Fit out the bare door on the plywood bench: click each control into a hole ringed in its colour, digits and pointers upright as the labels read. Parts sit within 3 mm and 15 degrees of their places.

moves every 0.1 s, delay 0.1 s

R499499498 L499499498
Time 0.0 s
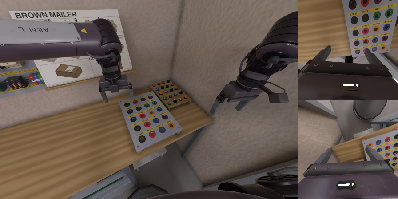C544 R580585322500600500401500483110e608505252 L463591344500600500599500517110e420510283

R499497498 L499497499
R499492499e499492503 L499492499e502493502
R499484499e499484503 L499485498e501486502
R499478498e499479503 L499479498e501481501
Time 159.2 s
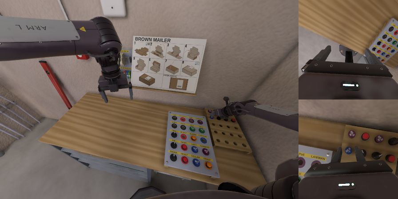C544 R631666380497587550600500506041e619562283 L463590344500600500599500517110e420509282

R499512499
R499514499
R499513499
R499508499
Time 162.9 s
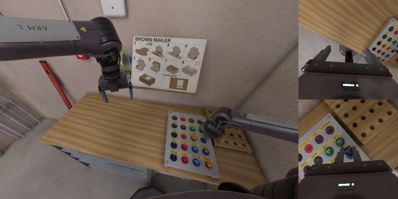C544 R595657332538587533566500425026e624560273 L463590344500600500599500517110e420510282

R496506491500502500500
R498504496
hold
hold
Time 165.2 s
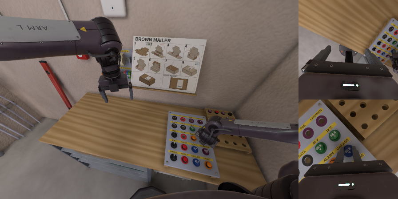C544 R594669331539586534565500424026e622562281 L463589344500600500599500517110e421510283

hold
hold
hold
hold
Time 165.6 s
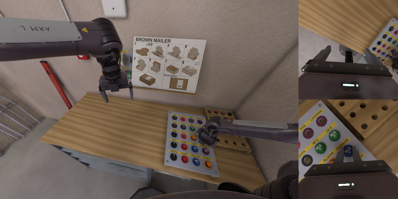C544 R594669332540585534565500424026e622562282 L463590345500600500599500517110e421510284

R500507498
R500501498
R499499499
R499497499
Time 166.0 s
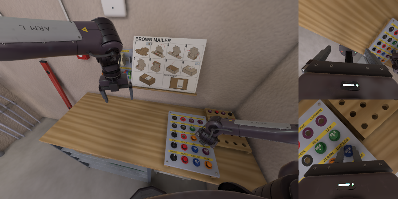C544 R594669330538587532565500424026e622562279 L463590345500600500599500517110e421510282

hold
hold
hold
hold
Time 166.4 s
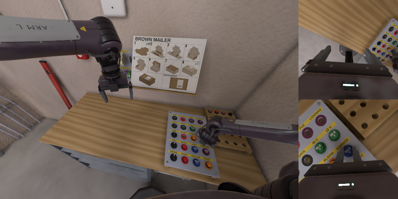C544 R594669330538587532565500424026e622562279 L463589344500600500599500517110e420509282

R499499499
hold
R499499499500500500500
hold
R499499498500500500514
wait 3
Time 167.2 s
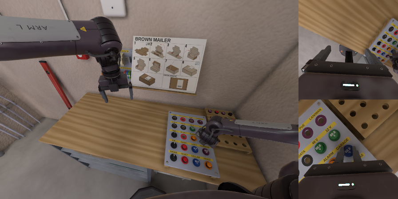C544 R594669330538587532564500424026e622562279 L463589344500600500599500517110e420509282

hold
hold
R500499499
R500493499
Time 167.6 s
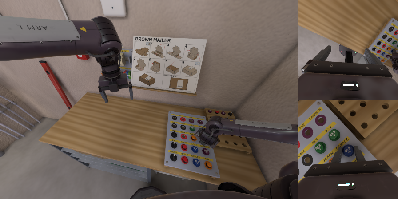C544 R594669330538587532565500424040e622562279 L463589344500600500599500517110e420509282

R499487499
R499484499
R500483500
R504484506500499499500
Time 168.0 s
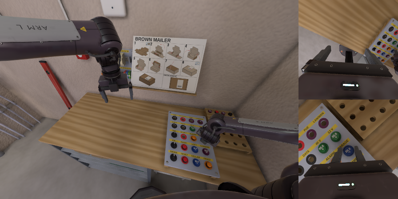C544 R594664330538587532565500424040e623561277 L463589344500600500599500517110e420509282

R511485516500497499500
R519488526500494500500
R525492533500492500500
R528494536500489500500
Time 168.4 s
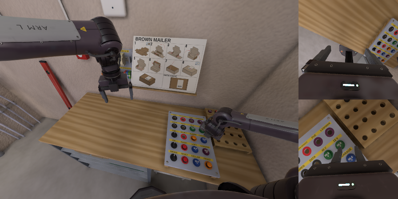C544 R600658339536587534569500428040e625560272 L463589344500600500599500517110e420509282

R528496536501487500500
R529498535501486500500
R529500533500484500500
R528500530500483500500
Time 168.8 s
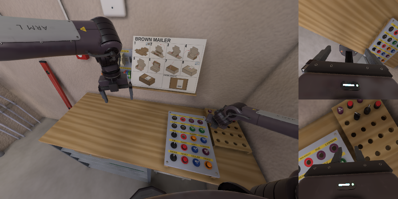C544 R615657357527587541584500446040e626559268 L463589344500600500599500517110e420509282

R528501527501483500500
R527502524501484500500
R526503522501484500500
R527504520500484500500
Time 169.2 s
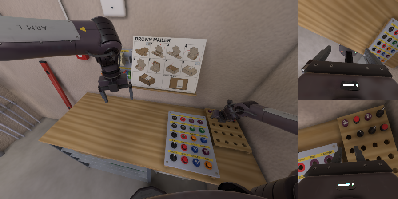C544 R627659369516587548595500469040e625560271 L463589344500600500599500517110e420509282

R528505518500484500500
R526506515500485500500
R525507511500487499500e490502523
R520507507501491499500
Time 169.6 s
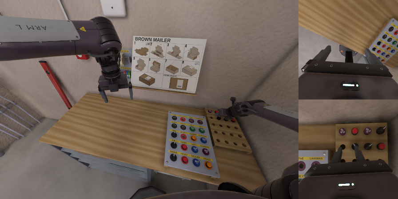C544 R638662375505587549599500488040e623561276 L463589344500600500599500517110e420509282

R514505505501495500500
R507506500500497500500
R502503499
hold
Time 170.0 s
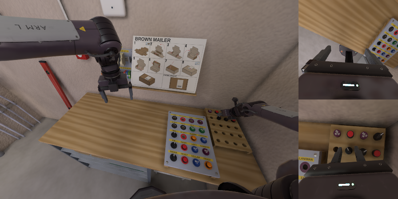C544 R644665378502587550600500497040e620562282 L463589344500600500599500517110e420509281

R499499498
hold
hold
R499506498
R499512498
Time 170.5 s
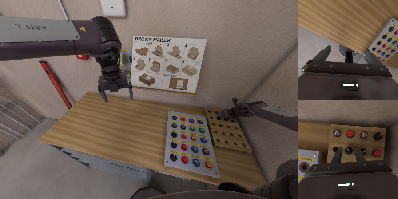C544 R644666378502587550600500496040e620563282 L463589344500600500599500517110e420509282

R499514499
R499513499
R499509498
R499504498
